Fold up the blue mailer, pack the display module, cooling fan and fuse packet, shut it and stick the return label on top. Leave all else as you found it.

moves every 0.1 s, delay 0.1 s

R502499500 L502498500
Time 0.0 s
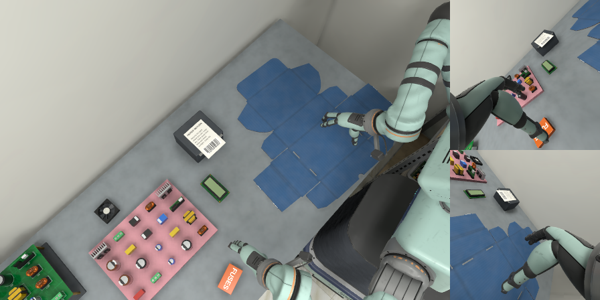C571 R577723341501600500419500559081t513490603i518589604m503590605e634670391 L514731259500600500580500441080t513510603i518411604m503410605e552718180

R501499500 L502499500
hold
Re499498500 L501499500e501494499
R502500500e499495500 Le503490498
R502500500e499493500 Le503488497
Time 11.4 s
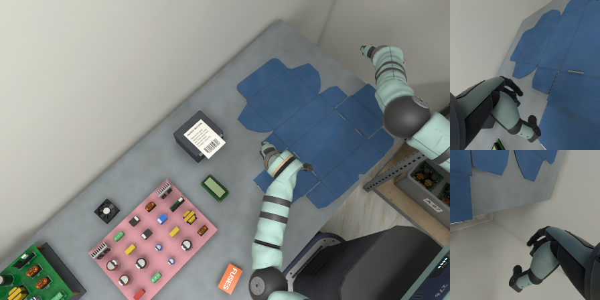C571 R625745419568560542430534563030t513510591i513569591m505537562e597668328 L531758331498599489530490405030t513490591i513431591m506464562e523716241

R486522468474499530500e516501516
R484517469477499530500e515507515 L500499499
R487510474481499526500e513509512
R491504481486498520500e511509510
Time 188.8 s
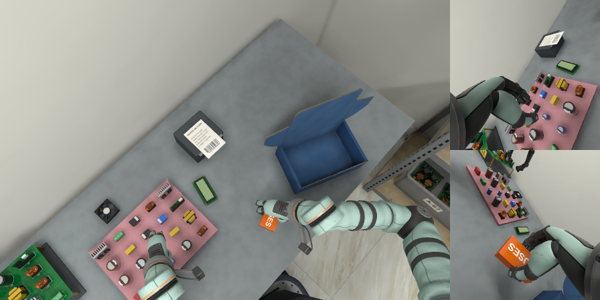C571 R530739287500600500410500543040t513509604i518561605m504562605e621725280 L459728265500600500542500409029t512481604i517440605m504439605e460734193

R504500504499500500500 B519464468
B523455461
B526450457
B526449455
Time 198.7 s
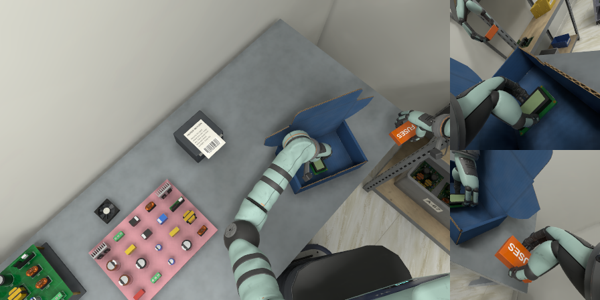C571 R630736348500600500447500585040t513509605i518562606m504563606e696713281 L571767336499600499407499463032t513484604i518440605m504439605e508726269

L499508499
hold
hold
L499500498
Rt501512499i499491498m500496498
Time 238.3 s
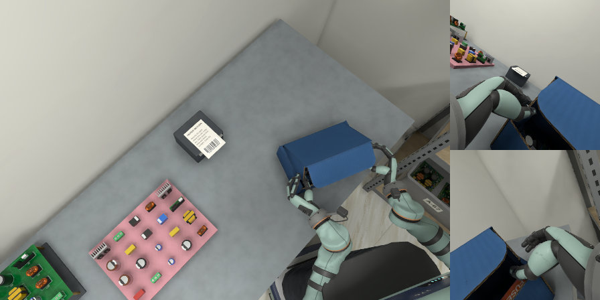C571 R608748334425521562563499577042t513512604i518567605m503566605e679749238 L553748316509521597600500491001t514471605i518457606m503457604e548752203

R522479503504496490500
R515466515506493483500
R511458522507490479500e540486556
R510454525508489477500e542477566
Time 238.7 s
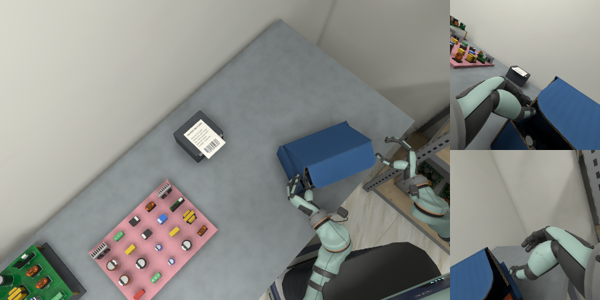C571 R616736338425534556552479583042t513512604i518567605m503566605e692744250 L553748316509520597600500491001t514471605i518457606m503456604e548752203

R506456522508489477500e536470564
R501461516507489477500
R494469507507489476500
R486477499508488476500
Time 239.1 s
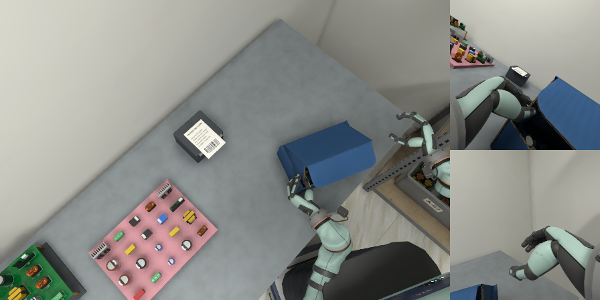C571 R617720346432555549525455586042t513512604i518567605m503566605e705731276 L553748316509521597600500491001t514471605i518457606m503456604e548752203

R477488490508488477500e500479537
R469497482508489477500e488489532
R463504475508489477500e476500528
R459508470508488477500e467506526
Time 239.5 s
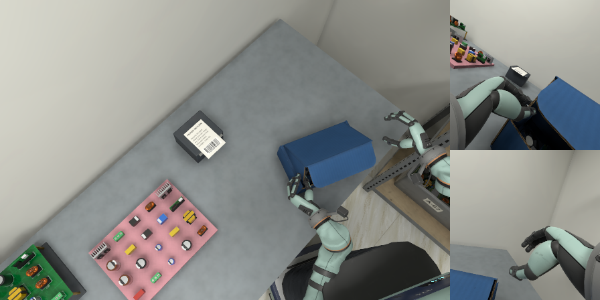C571 R604719339447571546492441580042t513512604i518567605m503566605e700726290 L553748316509521597600500491001t513471605i518457606m503456604e548752203

R457510469507488477500e460509524
R458509470507489477500e455509520
R466507475506491481500e461507514
R477505481504493487500e472505509
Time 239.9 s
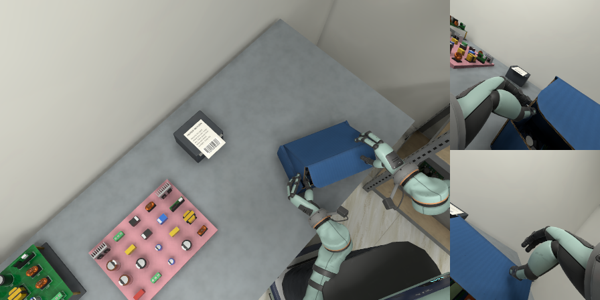C571 R588724326465580548460441570042t513512604i518567605m503566605e682730299 L553748316509521597600500491001t513471605i518458606m503457604e548751203

R488502489501496493500e485503505
hold
hold
hold
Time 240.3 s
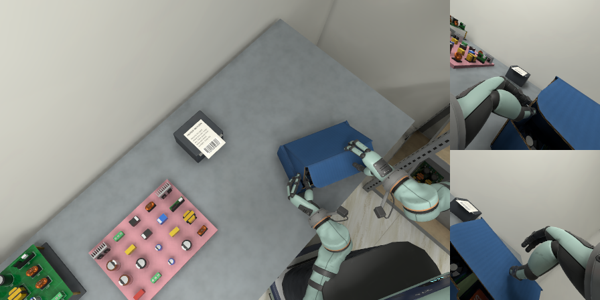C571 R585725324468582548453443567042t513512604i518567605m503566605e678731300 L553749316509521597600500491001t513471605i518458605m503457604e548752203

hold
hold
R502505502500501501500 Lt499491497i499505498
R503511504500502501500
R501513505498502499500
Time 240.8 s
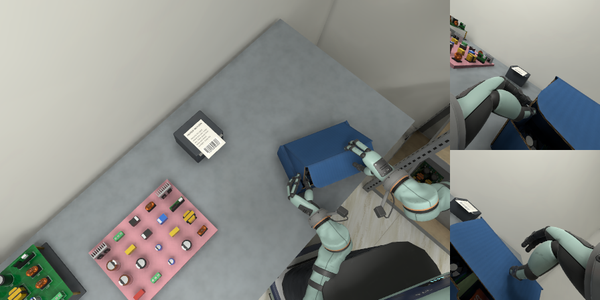C571 R585727325468582548455442568042t513512604i518567605m503566605e679731299 L553749316509521597600500491001t513471605i518458606m503457604e548752203

R498513506496501497500
R496512508495500497500
R495510509494500497500i500499501
R496508509495500496500t499499501e495495508
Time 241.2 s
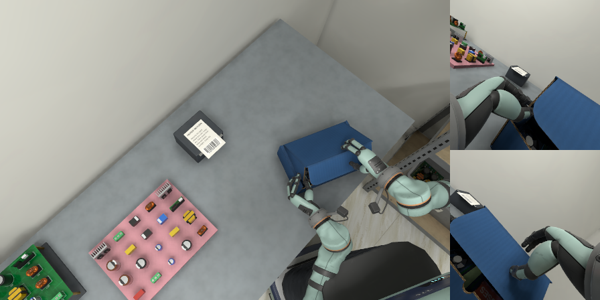C571 R584733328472586543453449572042t513512604i518567605m503566605e678731300 L553749316509521597600500491001t513471605i518458605m503457604e548752203

R496506508496500497500
R498503505
hold
R500499500500500500500t500501500
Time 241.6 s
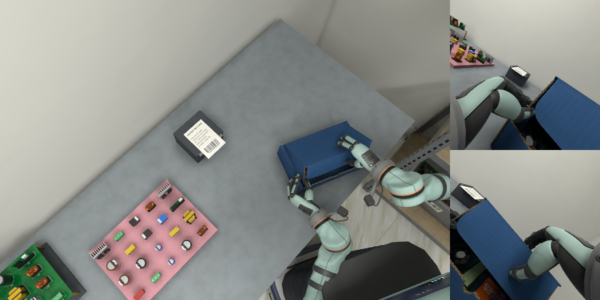C571 R583736331475589538452454575043t513511605i517566606m503566605e677729302 L553749316509521597600500491001t513471605i518458605m503457604e548752203

Rt500502500
hold
R500499499 Lt500493498i499504499
Lt500498500i500501500
R500500499501500500500t499503499 Lt500501500i500499500m500499500
L499499498t500501500i500499500m500498500
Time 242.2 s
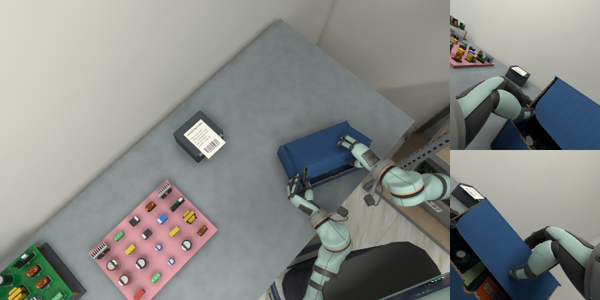C571 R583736331475589538452454575042t513511605i517566606m503566605e677729301 L553749316509521597600500491003t513472605i518456606m503456604e548752203

L499499497t500502499i500498500m500497500
L498499494t500502500i500497501m500497500
L497498489t500505499i500491500m500494500
L494498481t500508499i500485500m500490500
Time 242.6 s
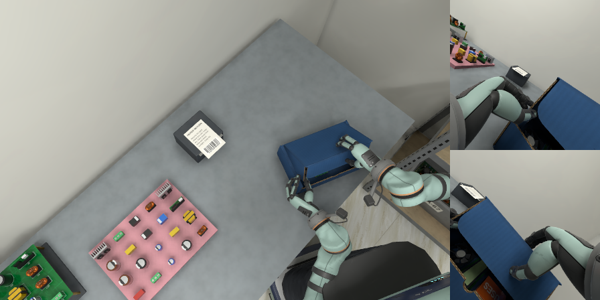C571 R583736331475589538452454575042t513512604i517566606m503566605e677730301 L552749314509521597600500490011t513477605i518455606m503452604e547751201

R500499499501500501500 L490497475499501501500t500507499i500485500m500491501
R500503497504500503500 L485494476497504503500t500503500i500492500
R501507494507500504500 L482491481495507506500t500498500
R503510493510500506500 L482488488493509508500t500495500i500501499e477494484
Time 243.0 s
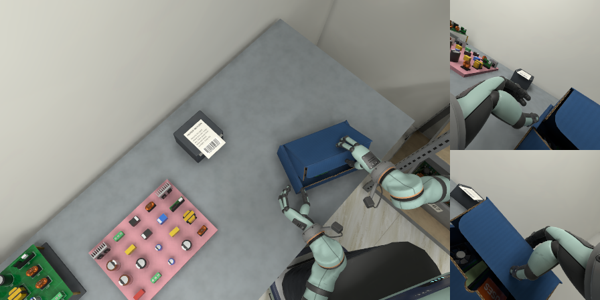C571 R584737330472586543454448572042t512513604i517567606m503566605e679731299 L546747304514526596599504484027t512483604i518442606m503444605e539749190

R503512493511499507500t500501500 L481486493493510509500e474494490
R503513494511499507500t500501501 L482485495493510510500e465492495
R503514494510500507500i501498499 L482485495492511510500
R502514494509500506500t500500501m501500500 L482485495492511510500
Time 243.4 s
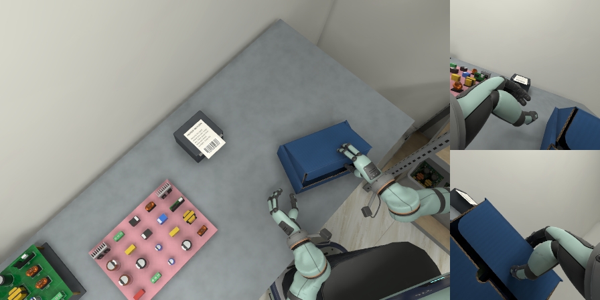C571 R585743328463574556460433562042t512513605i518568606m503567605e685733293 L539741301524540588593516467022t513478604i518443605m503444605e525745187

R502513495507500504500i500498499 L482486495492510510500
R502508496499500499500 L484486496493509508500
R501502497491500495500i500497500e497498505 L487488497494508507500
R500498497487500492500i500497500 L493492498496505505500
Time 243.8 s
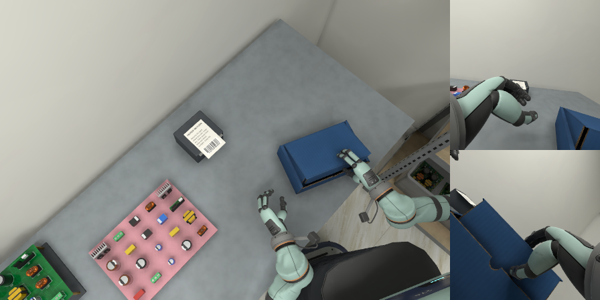C571 R585746326464575555460434563044t513511605i518568605m504568605e685734292 L532736299530553579585523452022t513478604i518443605m503444605e508738188

R500498497485500490500 L498497499
R501498497485499490500t500505499i500496500 L500499499500500500500
R501498497485499490500t500500499i500498500m500499500
R500499497484500490500e485499509
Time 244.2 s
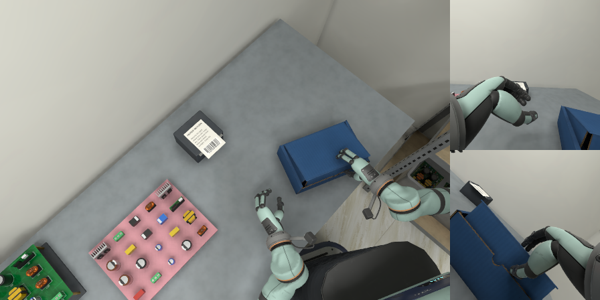C571 R586746325476590536451456575041t513514604i518567605m504568605e681734294 L531736299531554578584523450022t513478604i518443605m503444605e506737188

R500501498485500490500t500498500
R500503498486500490500
R501504498486500491500m499498500
R501505499488500493500i499499501
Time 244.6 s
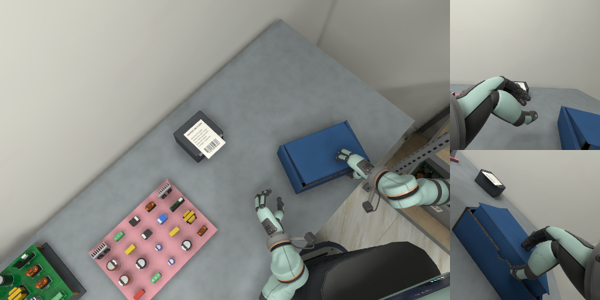C571 R586748323490598515446482582042t512512604i518566605m504568605e674734297 L531736299531554578584523451022t513478604i518443605m503444605e506737188

R501507499492500495500
R501508499495500496500
R501507499497500498500m500498500
R501507500498500499500i500499499m501500500
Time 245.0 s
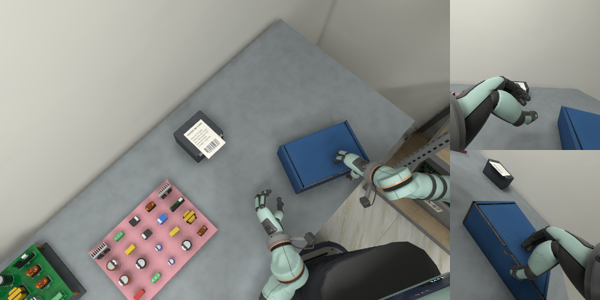C571 R586752323496600506445492583042t512512604i517567606m503566605e672734298 L531736299531554578584523451022t513478604i518443605m503444605e506737188

R501507500498500499500
R501506499
Ri500499500
Rm500501501
